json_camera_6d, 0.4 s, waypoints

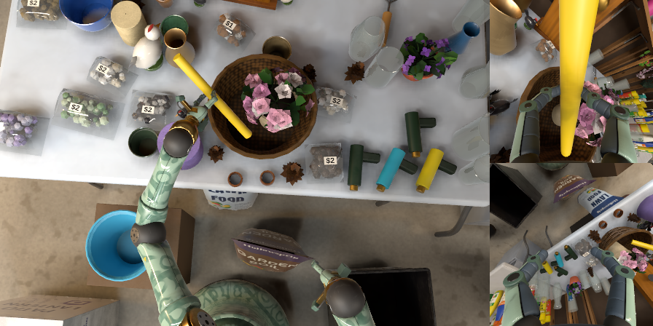R 174 231 1010, -2 -5 100, -82 -57 -5, 47, tips 0 -31 97, 0 26 97. L -88 -174 1191, 38 -74 55, 75 -10 -65, 15, tips 0 13 93, 0 -13 96. Camera 1389, 0 -19 -98
{"right": {"position": [0.174, 0.231, 1.010], "rotation": [-0.572, 0.819, 0.033, -0.820, -0.571, -0.048], "gripper": 0.047, "thumb": [0.000, -0.031, 0.097], "index": [0.000, 0.026, 0.097]}, "left": {"position": [-0.088, -0.174, 1.191], "rotation": [-0.539, -0.665, -0.517, 0.749, -0.098, -0.655], "gripper": 0.015, "thumb": [0.000, 0.013, 0.093], "index": [0.000, -0.013, 0.096]}}

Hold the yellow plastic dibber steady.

{"right": {"position": [0.170, 0.209, 1.040], "rotation": [-0.402, 0.893, 0.201, -0.912, -0.372, -0.174], "gripper": 0.009, "thumb": [0.000, -0.019, 0.095], "index": [0.000, 0.009, 0.092]}, "left": {"position": [-0.051, -0.137, 1.172], "rotation": [-0.405, -0.781, -0.475, 0.680, 0.090, -0.727], "gripper": 0.000, "thumb": [0.000, -0.018, 0.071], "index": [0.000, 0.027, 0.041]}}
